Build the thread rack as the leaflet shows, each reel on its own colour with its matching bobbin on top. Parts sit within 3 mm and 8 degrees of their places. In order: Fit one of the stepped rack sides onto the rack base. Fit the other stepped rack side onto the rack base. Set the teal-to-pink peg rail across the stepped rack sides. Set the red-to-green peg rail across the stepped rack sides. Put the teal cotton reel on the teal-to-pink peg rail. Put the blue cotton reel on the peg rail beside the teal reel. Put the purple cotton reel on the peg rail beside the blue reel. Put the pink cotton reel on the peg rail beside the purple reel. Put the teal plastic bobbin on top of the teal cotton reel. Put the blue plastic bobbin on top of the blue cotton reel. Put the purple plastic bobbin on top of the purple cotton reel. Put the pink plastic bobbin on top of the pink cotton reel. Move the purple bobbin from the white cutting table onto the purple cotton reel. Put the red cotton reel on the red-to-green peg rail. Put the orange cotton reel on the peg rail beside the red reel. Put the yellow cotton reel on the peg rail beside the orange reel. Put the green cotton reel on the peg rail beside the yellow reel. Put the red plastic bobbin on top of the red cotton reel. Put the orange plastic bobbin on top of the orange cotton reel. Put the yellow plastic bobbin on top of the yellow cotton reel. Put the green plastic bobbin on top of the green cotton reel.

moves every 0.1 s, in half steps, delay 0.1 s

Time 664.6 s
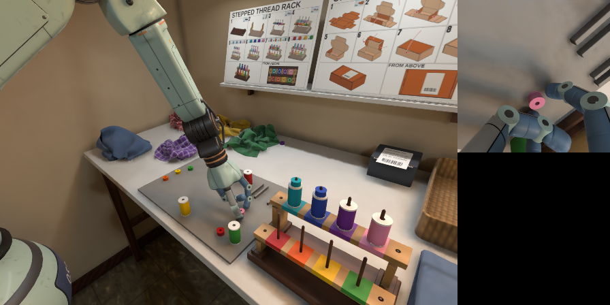C527 R500607370531594486585466460038t500528602i522512647m476513647e447471356

R500494500i503502500m497503500
R500484500t500500501i503502500
R500478500i503502500
R500478500i503502500m499500500
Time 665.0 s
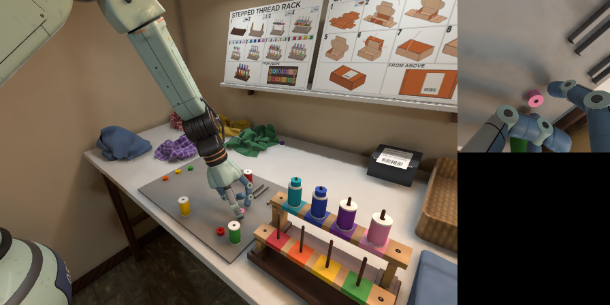C527 R500605370531594486585466460043t500528602i525514647m473516647e446469356

R500482500t500500499
hold
hold
Rt500500501
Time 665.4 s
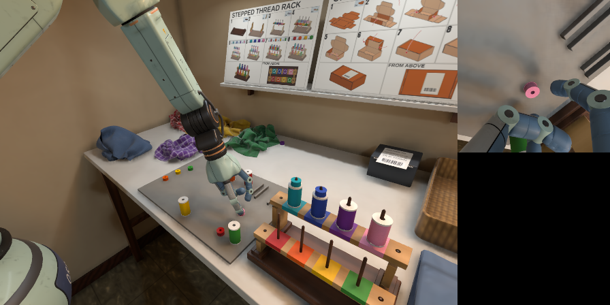C527 R500602370531594486585466460045t500528602i527516647m472516647e445468355

Rt500500501
Rt500477530i499499500m502499500
Rt500444543
Rt500446538
Rt500466517i499500500
